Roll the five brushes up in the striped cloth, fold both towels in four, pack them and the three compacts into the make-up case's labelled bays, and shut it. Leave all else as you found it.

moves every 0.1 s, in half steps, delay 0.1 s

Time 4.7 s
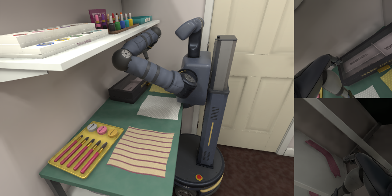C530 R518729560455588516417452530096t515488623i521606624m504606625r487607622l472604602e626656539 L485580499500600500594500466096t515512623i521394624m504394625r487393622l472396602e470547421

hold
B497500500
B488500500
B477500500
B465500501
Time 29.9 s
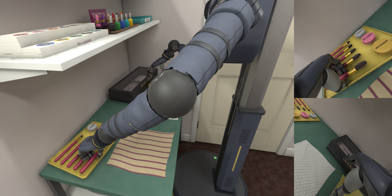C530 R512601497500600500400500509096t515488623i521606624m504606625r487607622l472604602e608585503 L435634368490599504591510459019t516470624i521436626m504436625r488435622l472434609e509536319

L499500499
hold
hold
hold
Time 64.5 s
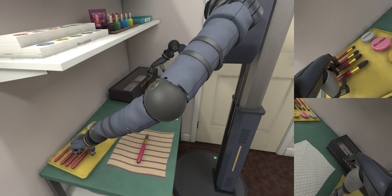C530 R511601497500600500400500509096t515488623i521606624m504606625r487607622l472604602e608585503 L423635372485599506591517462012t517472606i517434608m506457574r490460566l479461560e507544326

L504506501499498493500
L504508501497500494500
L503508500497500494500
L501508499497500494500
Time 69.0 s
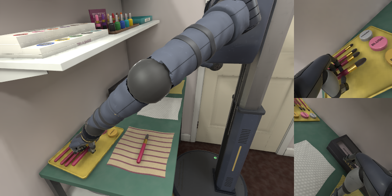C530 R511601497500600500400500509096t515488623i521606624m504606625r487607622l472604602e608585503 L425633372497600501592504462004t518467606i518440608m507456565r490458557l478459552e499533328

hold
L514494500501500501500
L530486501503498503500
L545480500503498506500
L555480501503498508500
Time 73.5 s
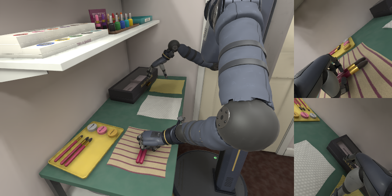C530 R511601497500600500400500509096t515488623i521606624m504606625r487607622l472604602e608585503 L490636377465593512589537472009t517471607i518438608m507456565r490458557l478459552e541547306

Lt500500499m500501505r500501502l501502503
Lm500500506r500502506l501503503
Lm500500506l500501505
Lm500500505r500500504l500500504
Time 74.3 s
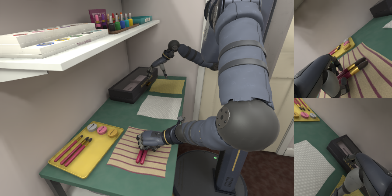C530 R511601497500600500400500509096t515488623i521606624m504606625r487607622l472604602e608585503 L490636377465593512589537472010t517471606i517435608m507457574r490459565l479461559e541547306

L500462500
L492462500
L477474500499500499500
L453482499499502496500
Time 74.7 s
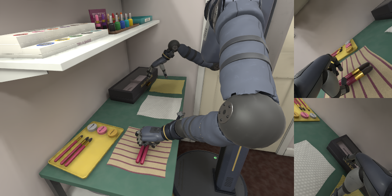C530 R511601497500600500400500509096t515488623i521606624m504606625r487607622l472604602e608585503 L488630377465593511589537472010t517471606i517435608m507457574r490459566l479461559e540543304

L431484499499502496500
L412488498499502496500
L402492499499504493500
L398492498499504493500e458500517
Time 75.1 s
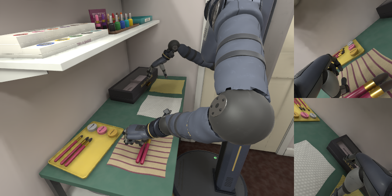C530 R511601497500600500400500509096t515488623i521606624m504606625r487607622l472604602e608585503 L473627377468594511589534471010t517471606i517435608m507457574r490459566l479461559e536541305

L398494498497504494500e455502520
L405496499497504494500e453504524
L411498502
L414498502499502496500
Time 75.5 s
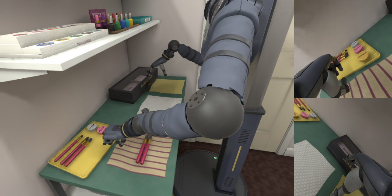C530 R511601497500600500400500509096t515488623i521606624m504606625r487607622l472604602e608585503 L452626377473596510590529467010t517471606i517435608m507457574r490459566l479461559e527542309

L415502503499504496500
L412500503499506499500
L412504503499506499500
L414506505499504496500
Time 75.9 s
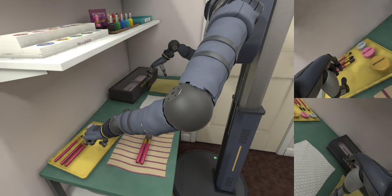C530 R511601497500600500400500509096t515488623i521606624m504606625r487607622l472604602e608585503 L434627377475596510589527464010t517471606i517435608m507457574r490459566l479461559e517543316

L415506506
L419508505499502499500
L428510505499504499500
L439510505
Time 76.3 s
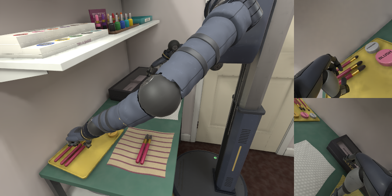C530 R511601497500600500400500509096t515488623i521606624m504606625r487607622l472604602e608585503 L414629378478597510589524461010t517471606i517435608m507457574r490459566l479461559e501541331

L452510503
L467516502
L479520502
L493516501
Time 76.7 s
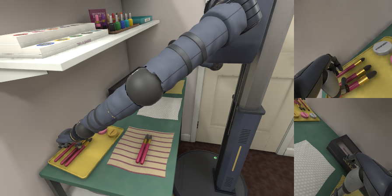C530 R511601497500600500400500509096t515488623i521606624m504606625r487607622l472604602e608585503 L406632379478597510589524461010t517471606i517435608m507457574r490459566l479461559e496542339

hold
hold
hold
L499504499
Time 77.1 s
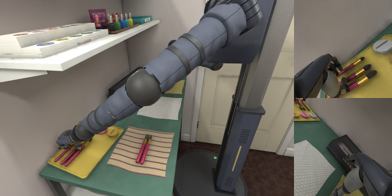C530 R511601497500600500400500509096t515488623i521606624m504606625r487607622l472604602e608585503 L406633379478597510589524461010t517471606i517435608m507457574r490459566l479461559e495543341

L499508499499500501500
L500510500
L500508500
hold
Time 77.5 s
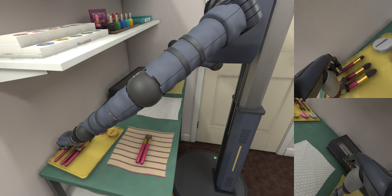C530 R511601497500600500400500509096t515488623i521606624m504606625r487607622l472604602e608585503 L406635379478597510589524461010t517471606i517435608m507457574r490459566l479461559e496545342

hold
hold
hold
hold
L503502500t500501501
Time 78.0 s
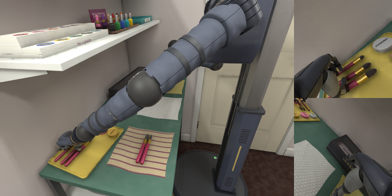C530 R511601497500600500400500509096t515488623i521606624m504606625r487607622l472604602e608585503 L406635379478597509589524461010t517471606i517435608m507457574r490459566l479461559e496545343

L506502497
L510504496t501501501
L513504493
L516504493
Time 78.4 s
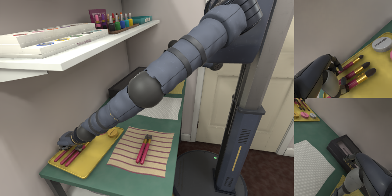C530 R511601497500600500400500509096t515488623i521606624m504606625r487607622l472604602e608585503 L407635378478597510589524461009t517470606i517435608m507457574r490459566l479461559e497545340

L514504491
L516504493t500502501
L514504491
L514504491
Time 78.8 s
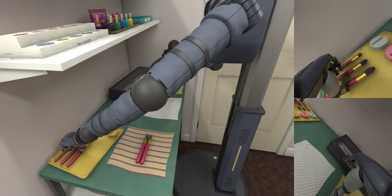C530 R511601497500600500400500509096t515488623i521606624m504606625r487607622l472604602e608585503 L410635377478597509589524461009t518470606i517435608m507457574r490459566l479461559e499545337

L516504493t500503501
L514504491
L516504493
L516506493
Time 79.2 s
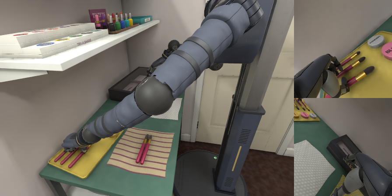C530 R511601497500600500400500509096t515488623i521606624m504606625r487607622l472604602e608585503 L413635376478597510589524461010t518470606i517435608m507457574r490459566l479461559e501546334

L516504493t499504502
L516504493499500499500
L514504494499500496500t499504503
L510502496497500494500
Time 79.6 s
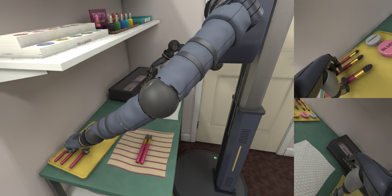C530 R512601497500600500400500509096t515488623i521606624m504606625r487607622l472604602e608585503 L416635374479597509589523461011t517472606i517435608m507457574r490459566l479461559e504545330

L508502497496500493500t500502502
L506500497497500494500
L506498497499500496500
Lt501500500
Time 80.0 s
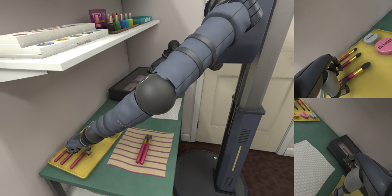C530 R511601497500600500400500509096t515488623i521606624m504606625r487607622l472604602e608585503 L418635374483598507590519460012t517473608i517435608m507457574r490459566l479461559e502541330

hold
Lt500498499
Lt500498499
L500500500499500499500
L503502500499500496500t500499499
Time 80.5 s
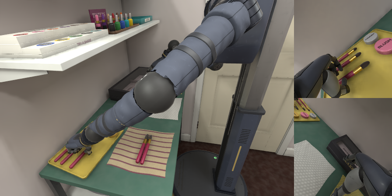C530 R511601497500600500400500509096t515488623i521606624m504606625r487607622l472604602e608585503 L419635374483598507590518460011t518472607i517435608m507457574r490459566l479461559e501541330

L503502500499500496500
L503504500497498494500
L506506500499498493500
L504504501497498494500
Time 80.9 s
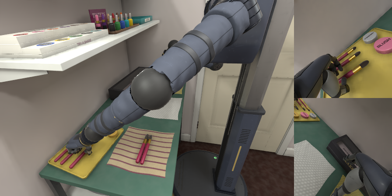C530 R511601497500600500400500509096t515488623i521606624m504606625r487607622l472604602e608585503 L419636373487599505591514461010t518471606i517435608m507457574r490459566l479461559e499538332

L503506500497500494500
L501506501499500496500
L499508499
L500510500499500496500
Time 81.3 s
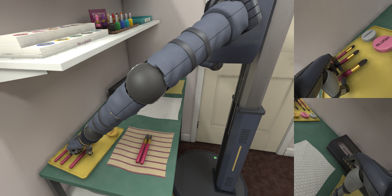C530 R511601497500600500400500509096t515488623i521606624m504606625r487607622l472604602e608585503 L420637373490599504592510461010t518471606i517435608m507457574r490459566l479461559e497537334

L500510500497500494500
L500506503497500494500
L501506501497500494500
L499502501499500496500
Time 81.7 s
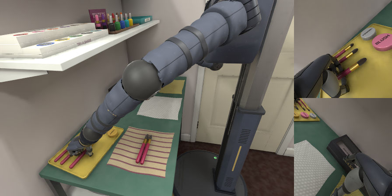C530 R511601497500600500400500509096t515488623i521606624m504606625r487607622l472604602e608585503 L420639373494600502592507461010t518471606i517435608m507457574r490459566l479461559e494535337

L499502499499500496500
hold
hold
hold
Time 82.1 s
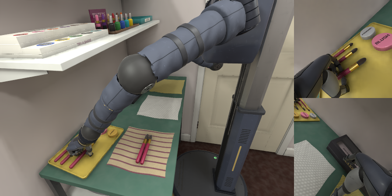C530 R511601497500600500400500509096t515488623i521606624m504606625r487607622l472604602e608585503 L420639373496600502592504461010t518471606i517435608m507457574r490459566l479461559e492533340

Lt500496500i501505500
hold
Lt500496500i501505500
Li500505500
Lt500501499i500501499
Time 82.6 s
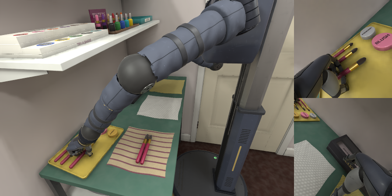C530 R511601497500600500400500509096t515488623i521606624m504606625r487607622l472604602e608585503 L420639373496600501592504461004t518468606i518440608m507457574r490459566l479461559e492533340

L500502500t500499499i500503498m500500498r500500498l500500498
Lm500500497r500500497l501500497
Lt501496499i501504499m500500497
Lt500497499m500500497r500500497l501499497
Lm500500497r500500497
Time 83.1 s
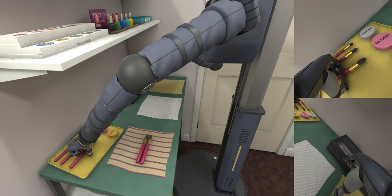C530 R511601497500600500400500509096t515488623i521606624m504606625r487607622l472604602e608585503 L420639373496600501592504461004t518467606i518441607m507457571r490459563l479461557e492533340

Lm500500497l500500498
L500500500m500500497r499500497l500500498
L500496500
L500490500i500504498m500500497r500499498l500499498
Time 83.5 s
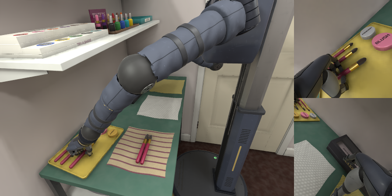C530 R511601497500600500400500509096t515488623i521606624m504606625r487607622l472604602e608585503 L420639373496600501592504461003t518467606i519441608m507457568r490459560l479460554e492533340

L500486500
L500484500
L500482500m500499499r499499499l500499499
L500482500
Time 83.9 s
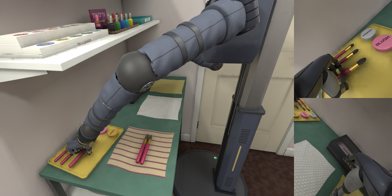C530 R511601497500600500400500509096t515488623i521606624m504606625r487607622l472604602e608585503 L420636373496600501592504461003t518467606i518441608m507457565r490459558l479459552e491530338

L501486501
L500488500
L500492500
L500496500
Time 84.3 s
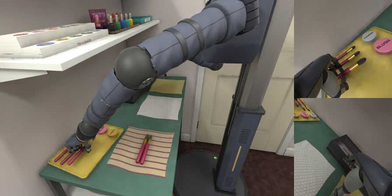C530 R511601497500600500400500509096t515488623i521606624m504606625r487607622l472604602e608585503 L420634373496600501592504461004t518467606i518441608m507456564r490458557l478459552e491528337

hold
L500498500
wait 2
L514494500
L531488500500498503500
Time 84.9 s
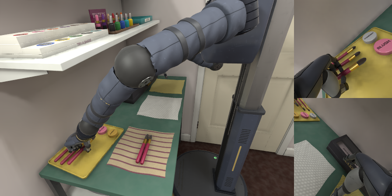C530 R511601497500600500400500509096t515488623i521606624m504606625r487607622l472604602e608585503 L420633373496600501592504461004t518467606i518441608m507456564r489458557l478459552e491528337

L548484497501496504500
L557482494503496506500
L559486497504498507500
L562494500504498507500
